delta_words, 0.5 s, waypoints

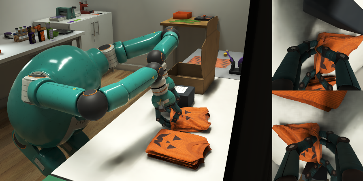R 120 597 1119, 29 95 10, -95 28 14, 1, tips 0 -8 142, 12 10 144, -12 10 144. L 131 596 1241, 27 96 -6, 96 -28 -10, 0, tips 0 6 141, 12 -7 145, -12 -6 144. Base. Camera 1408, -1 38 93, 100 3 0

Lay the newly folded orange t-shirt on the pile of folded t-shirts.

R right 81 up 173 near 33 tipnear 5 cw 5 tipright 15 close 1t500521488i500482491m500481491 L right 90 up 172 near 35 tipnear 4 cw 4 tipright 16t500480488i500518491m500519490
